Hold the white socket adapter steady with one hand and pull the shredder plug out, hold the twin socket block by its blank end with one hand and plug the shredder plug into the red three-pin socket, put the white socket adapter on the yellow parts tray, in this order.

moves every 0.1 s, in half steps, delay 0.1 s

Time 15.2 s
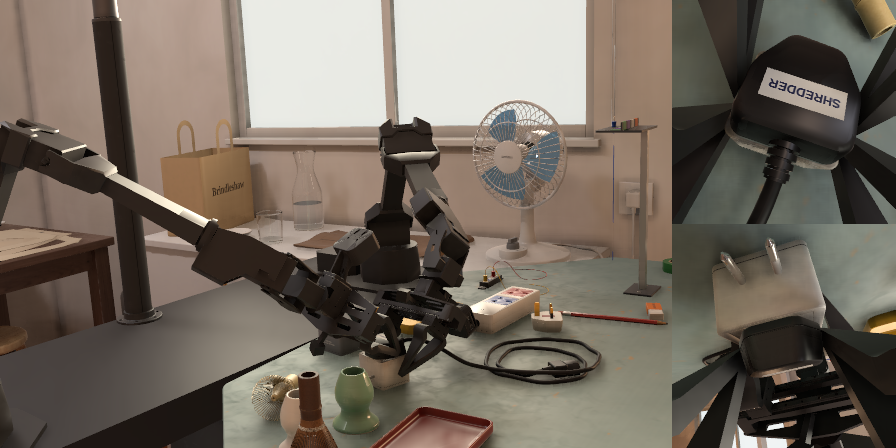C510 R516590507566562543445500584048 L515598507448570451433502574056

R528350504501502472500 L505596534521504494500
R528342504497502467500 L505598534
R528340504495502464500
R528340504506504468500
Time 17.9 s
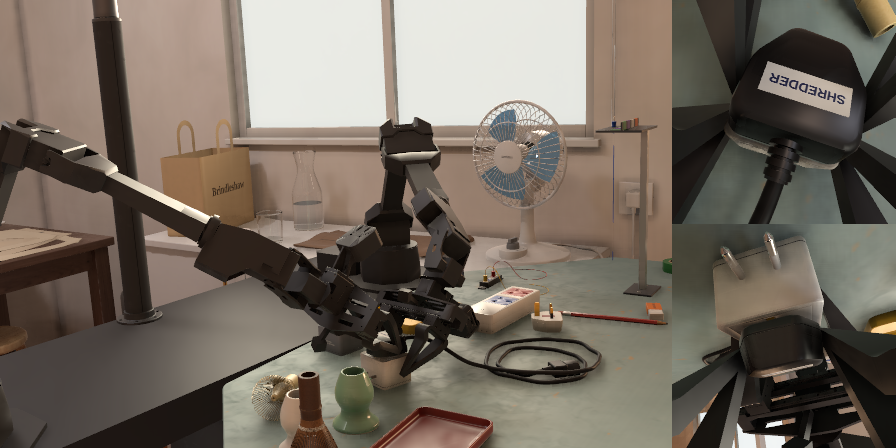C510 R516589507565563542445501584048 L515598507448570451433503574056

R522362503505504474500
R521362502514504479500
R520360503508504474500
R521360504500502467500
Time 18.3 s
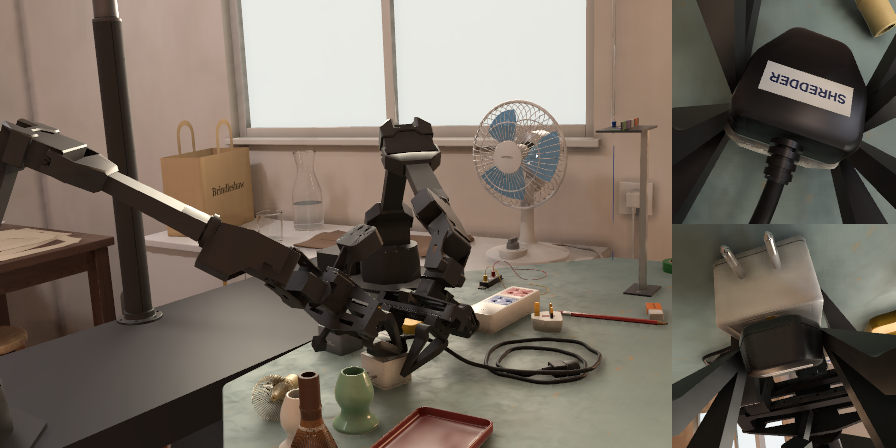C510 R516589507564564542445500584048 L515598507448571451433503575056

R522360503504504469500
R522360503512506476500
R521360502508504474500
R520360503500502467500
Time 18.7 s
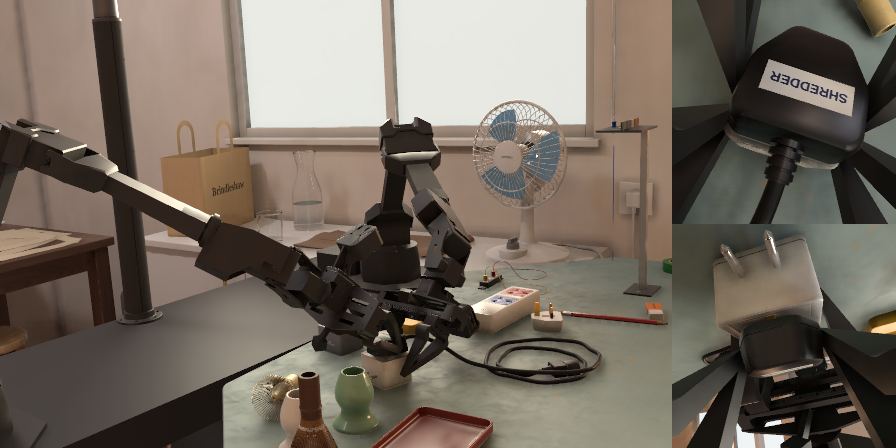C510 R516588507564564542445500584048 L515598507448571451433503575056

R521360502504504469500
R523360500512506476500
R520360500508506474500
R520360503500504467500
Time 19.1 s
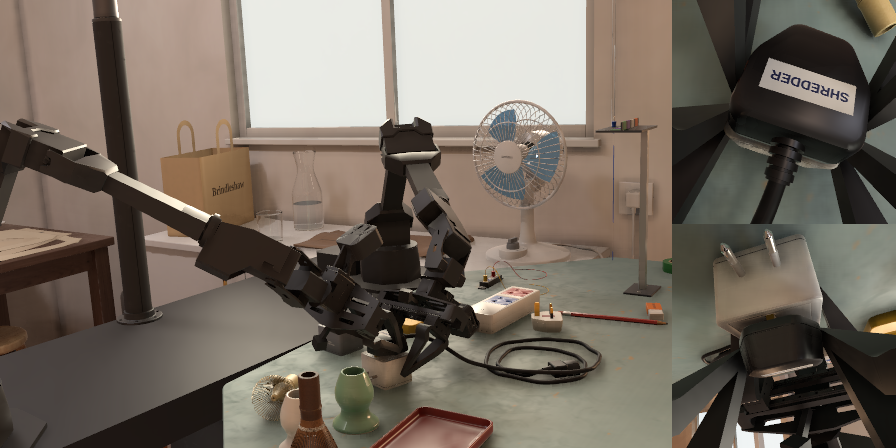C510 R516588507564564542445500583048 L515598507448571451433503575056

R521362502504504469500
R520362500513506478500
R518362501513506478500
R517364502508504474500 L498598534522504496500
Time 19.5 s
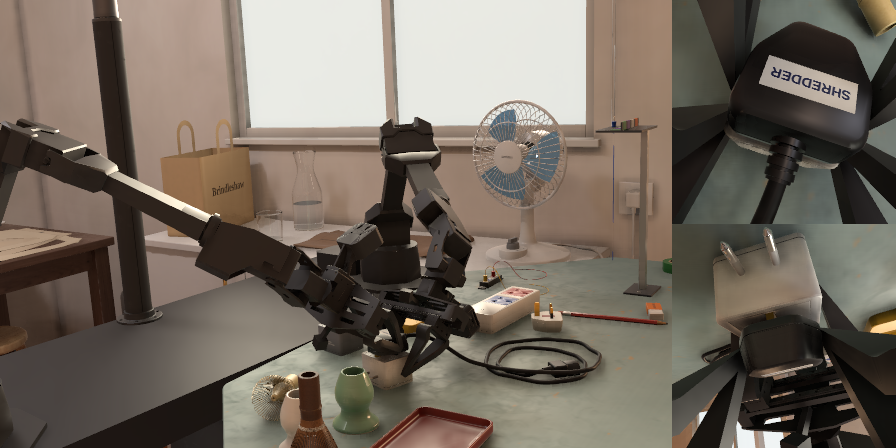C510 R517588507564563543445500584048 L516598507449571451433503574056

R520364503503504470500 L500598533
hold
hold
hold
R520368503
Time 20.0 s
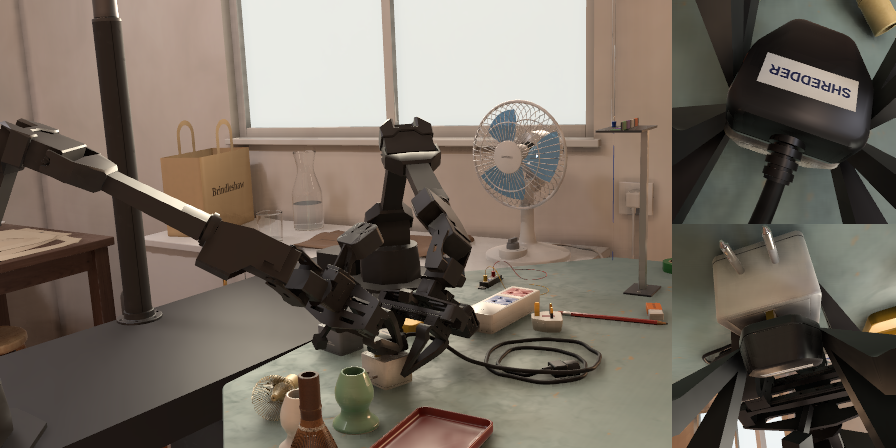C510 R517588507565563542445500584048 L516598507449571451433502574056

R520368503502504473500
R518368504498502471500
R518368504496502468500
R520368503505504474500
R518368501514506479500
R517368502509504476500
